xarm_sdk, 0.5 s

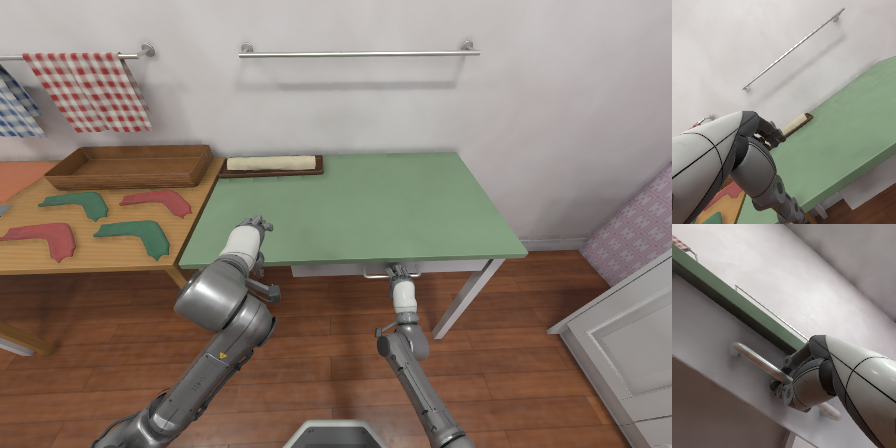R 609 -186 711, 93 3 -37, 37 1 93, 0, tips 19 51 132, 29 52 134, 6 51 132, -11 50 129. L 508 171 951, 47 0 -88, -88 0 -47, 96, tips 9 5 134, 25 -107 136, 7 -107 135, -12 -108 131. Base. Head 0 46. Camera 133 0 1429, 70 0 -72, 0 -100 0
right.set_servo_cartesian([608.5, -186.2, 711.1, 111.8, -0.1, 91.9])
right.set_gripper_position(0)
right.move_thumb(18.8, 50.6, 131.8)
right.move_index(28.9, 52.3, 133.5)
right.move_middle(5.5, 51.3, 131.8)
right.move_ring(-11.2, 50.0, 128.7)
left.set_servo_cartesian([508.4, 171.1, 951.3, -152.2, -0.1, -89.8])
left.set_gripper_position(786)
left.move_thumb(9.5, 4.9, 134.1)
left.move_index(25.0, -107.1, 135.6)
left.move_middle(6.8, -107.1, 135.3)
left.move_ring(-11.5, -107.8, 131.5)
base.move(0.0, 0.0, 0.0)
head.move(0.0, 45.8)

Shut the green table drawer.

right.set_servo_cartesian([610.0, -186.5, 711.7, 111.8, -0.1, 91.9])
right.move_thumb(21.4, 77.9, 116.1)
right.move_index(21.2, 38.8, 126.8)
right.move_middle(5.5, 48.8, 130.3)
right.move_ring(-11.2, 50.1, 128.7)
left.set_servo_cartesian([509.4, 171.1, 950.9, -152.1, -0.1, -89.9])
left.move_thumb(10.0, 5.0, 134.1)
left.move_index(24.9, -106.2, 135.6)
left.move_ring(-11.5, -107.5, 131.4)
base.move(0.1, 0.0, 0.0)
